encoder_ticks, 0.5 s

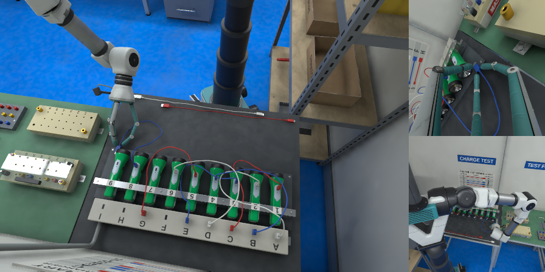R joints -29 79 -61 99 -55 -68 -18, 242 -583 827, 72 -46 -53, -45 28 -85, 23, tips 0 -18 200, 15 9 199, -16 9 199. Torso joints 518. Base. Camera 668 -429 1594, -39 16 -91, 40 92 0
1715,2950,1359,3176,1426,1272,1845,23,0,-18,200,15,9,199,-16,9,199,518,0,0,2048

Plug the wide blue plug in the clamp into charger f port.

1725,2921,1363,3162,1437,1273,1830,16,0,-14,198,12,7,198,-12,7,198,518,0,0,2048
